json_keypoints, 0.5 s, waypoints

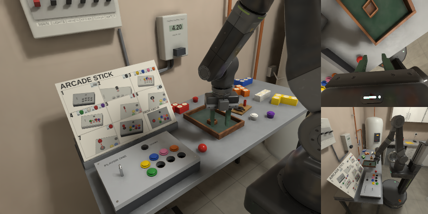R 392 -25 896, 0 1 -100, -59 -81 -1, 43. Base. Camera -24 470 1305, 77 -45 -46, -54 -84 -9
{"arm": {"points": [391.4, -25.9, 1016.3, 410.0, 0.7, 896.5, 373.1, -50.0, 896.0]}, "base": [0.0, 0.0, 0.000]}

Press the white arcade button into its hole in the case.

{"arm": {"points": [403.6, -220.5, 1008.9, 422.3, -195.0, 889.0, 385.4, -245.7, 888.9]}, "base": [0.0, 0.1, 0.000]}
